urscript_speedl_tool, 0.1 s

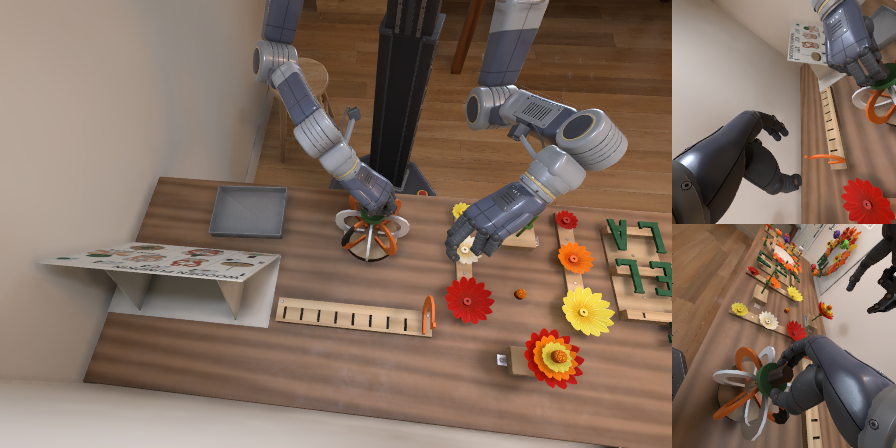R 56 724 396, 0 100 0, 90 0 -43, 35, tips 15 22 124, 24 71 125, 6 71 125, -10 41 60, -22 40 54. L 220 603 239, -8 93 -35, 94 18 28, 63, tips 15 -8 124, 24 -85 126, 6 -86 125, -10 -40 66, -21 -39 59. Base. Camera 908, -3 90 43, 100 4 0

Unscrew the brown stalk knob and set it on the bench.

speedl(in_tool([0.015, 0.004, -0.005, 0.00, 0.01, 2.04]), a=5) # right
rq_move(161) # right
set_thumb([0.000, 0.000, 0.000]) # right
set_index([0.000, 0.000, 0.000]) # right
set_middle([0.000, 0.000, 0.000]) # right
set_ring([0.000, 0.000, 0.000]) # right
set_little([-0.009, 0.007, 0.000]) # right
speedl(in_tool([0.000, 0.000, 0.000, 0.00, 0.00, 0.00]), a=5) # left
rq_move(89) # left
set_thumb([0.000, 0.000, 0.000]) # left
set_index([0.000, 0.000, 0.000]) # left
set_middle([0.000, 0.000, 0.000]) # left
set_ring([0.000, 0.000, 0.000]) # left
set_little([0.000, 0.000, 0.000]) # left
set_base([0.000, 0.000, 0.00])
